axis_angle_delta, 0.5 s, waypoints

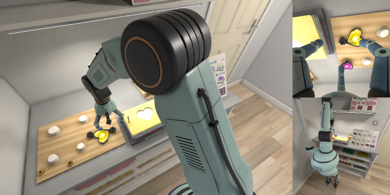R 467 157 1001, 4 -2 -100, 58 81 1, 99, tips 0 -57 146, 50 29 147, -50 29 147. Base. Head -27 46. Camera 41 174 1561, 62 -31 -72, -45 -89 0

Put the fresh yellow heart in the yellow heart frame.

position: 1.4 6.1 -6.4; rotation: 0.27 0.35 -0.90 4.4; gripper: 9.9; thumb: 0.0 -0.1 0.0; index: 0.0 0.0 0.0; middle: 0.0 0.0 0.0
head: 0.0 0.1
